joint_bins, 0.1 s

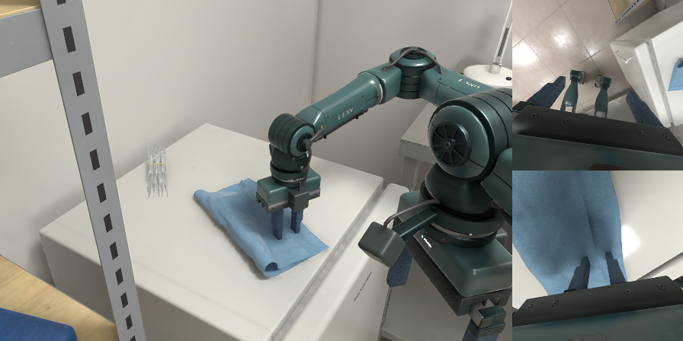R joints 104 75 -111 101 -88 82 -79, 423 -418 14, 0 -1 -100, -97 -24 1, 29. L joints 112 12 -83 86 -69 103 -103, 416 -5 233, 0 0 -100, 0 -100 0, 110. Torso joints 325. Camera 661 261 614, -21 -81 -54, -97 25 0

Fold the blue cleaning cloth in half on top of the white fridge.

128 126 128 126 128 128 128 45 128 128 128 128 128 128 128 255 128
